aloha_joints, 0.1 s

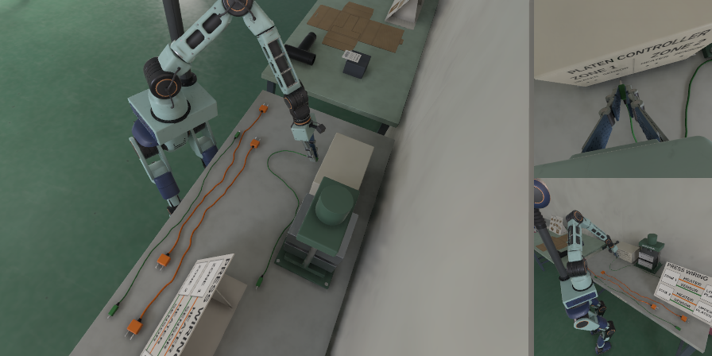R joints -76 46 -40 110 -114 -18 145, 470 373 64, 38 17 -91, 41 -91 0, 13. Torso joints 381. Base. Camera 898 -310 1071, -38 38 -84, 64 77 6
[-1.320, 0.808, -0.701, 1.912, -1.988, -0.321, 2.537, 0.09, 0.381, 0.000, 0.000, 0.000]

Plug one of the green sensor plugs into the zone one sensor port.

[-1.323, 0.829, -0.716, 1.880, -1.996, -0.335, 2.556, 0.00, 0.381, 0.000, 0.000, 0.000]
